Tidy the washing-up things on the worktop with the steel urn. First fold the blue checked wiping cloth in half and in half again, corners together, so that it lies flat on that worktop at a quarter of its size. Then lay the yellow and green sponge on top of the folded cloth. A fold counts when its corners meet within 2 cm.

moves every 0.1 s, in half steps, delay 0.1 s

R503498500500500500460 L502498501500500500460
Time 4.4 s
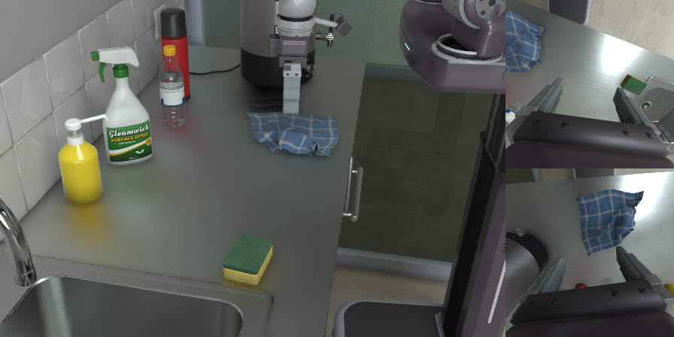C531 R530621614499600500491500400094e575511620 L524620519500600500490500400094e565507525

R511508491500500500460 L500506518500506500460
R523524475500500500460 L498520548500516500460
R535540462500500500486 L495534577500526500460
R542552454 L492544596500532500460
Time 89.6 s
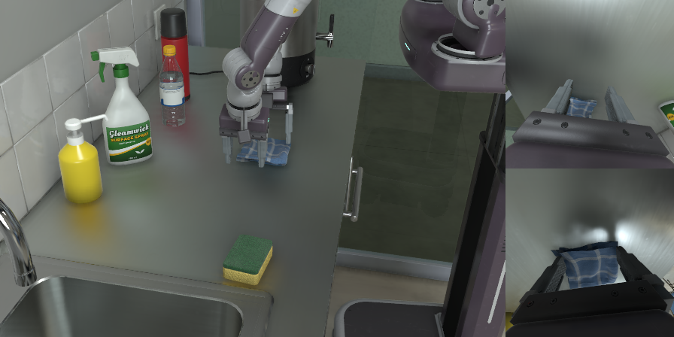C531 R514675580500597474600498493094e554564607 L502660529503598520402498520061e545550523

L502458383486508501500
L503464382486510501514
L501474381487508502500
L500484379486508504500
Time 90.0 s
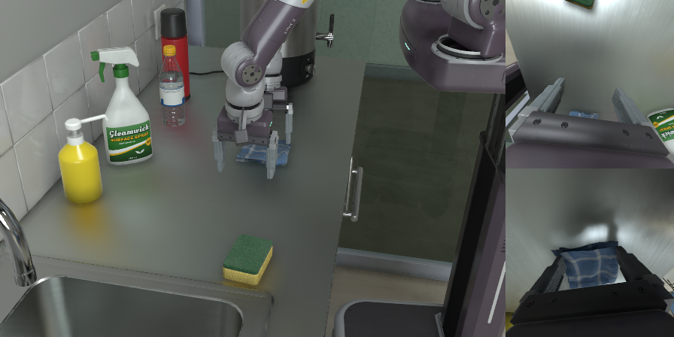C531 R514675580500597474600498493094e554564607 L503653507502599513403499525090e547546515

L501498378485508503500
L503510382486508501500
L501526393489506501500
L501538409490506502500
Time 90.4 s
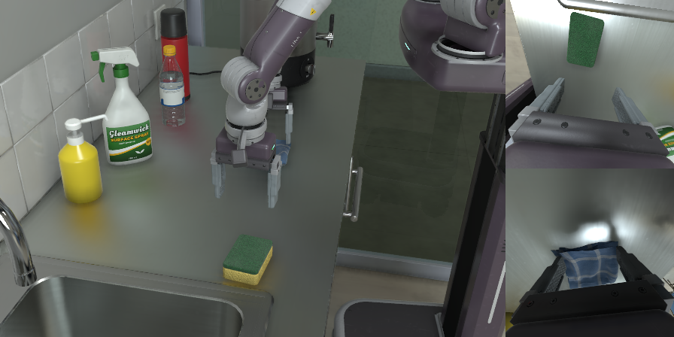C531 R514675580500597474600498493094e554564607 L503654482501600504405500531090e548549504

L502542433
L501536459
L500522482496500502500
hold
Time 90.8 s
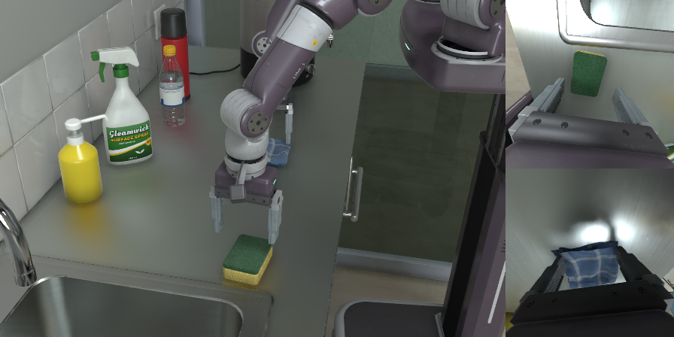C531 R514675580500597474600498492094e554564607 L503663469501600502405500533090e547558496

hold
hold
hold
hold
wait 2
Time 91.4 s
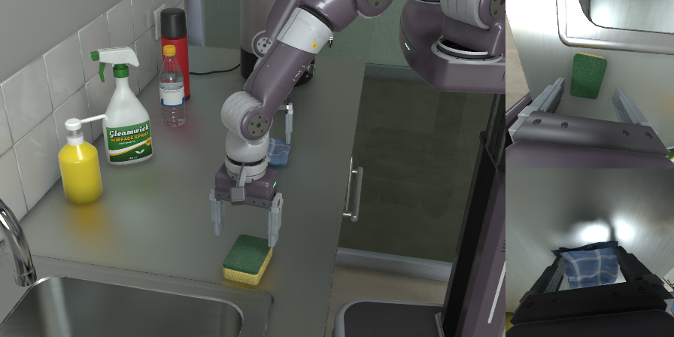C531 R514675580500597474600498493094e554564607 L503663469500600500405500533090e547559496

hold
R506502502499500492500 L505510494
R506498502499500486500 L509524486
R506494502499500483500 L509540489500502500500
R505488504499500483500 L507546495
R501478508504500493500 L504542498
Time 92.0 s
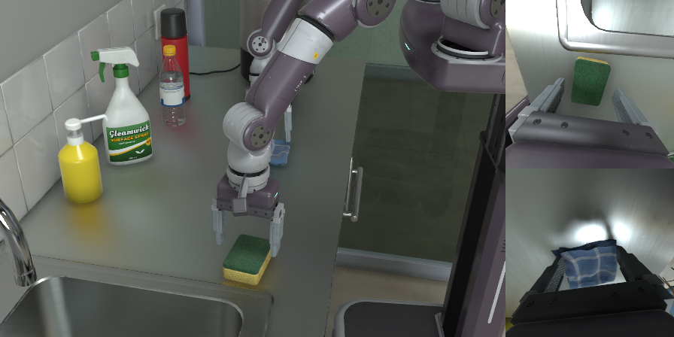C531 R514674580507596474599491493094e552565608 L504668467500600501406500533090e547564494

R497466516507500504500 L504532501499500502476
R494464529511500509500 L503516503
R491468542514500512500 L503504503499500502466
R488478548512500510500
